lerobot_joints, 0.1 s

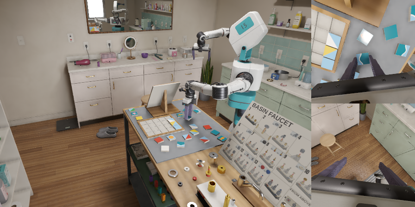R joints 149 23 -133 90 -60 104 -49, 441 -283 337, 0 -50 -87, -100 0 0, 128. L joints 106 69 -116 117 91 -77 32, 392 320 43, 0 -1 -100, -27 -96 1, 46. Torso joints 373. Base. Camera 101 1706 850, 33 -83 -45, -93 -38 1
{"right_j1.pos": 148.8, "right_j2.pos": 22.9, "right_j3.pos": -133.2, "right_j4.pos": 90.3, "right_j5.pos": -59.8, "right_j6.pos": 103.7, "right_j7.pos": -48.7, "right_grip.pos": 100, "left_j1.pos": 106.0, "left_j2.pos": 68.6, "left_j3.pos": -115.7, "left_j4.pos": 117.1, "left_j5.pos": 90.6, "left_j6.pos": -77.4, "left_j7.pos": 31.6, "left_grip.pos": 36, "t1.pos": 373.0, "forward.pos": 0.0, "left.pos": 0.0, "turn_left.pos": 0.0}

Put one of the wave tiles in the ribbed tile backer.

{"right_j1.pos": 148.7, "right_j2.pos": 22.9, "right_j3.pos": -133.3, "right_j4.pos": 90.4, "right_j5.pos": -59.8, "right_j6.pos": 103.6, "right_j7.pos": -48.6, "right_grip.pos": 100, "left_j1.pos": 109.3, "left_j2.pos": 69.0, "left_j3.pos": -116.6, "left_j4.pos": 113.3, "left_j5.pos": 93.0, "left_j6.pos": -79.6, "left_j7.pos": 38.5, "left_grip.pos": 28, "t1.pos": 374.1, "forward.pos": -0.1, "left.pos": -0.1, "turn_left.pos": 0.0}
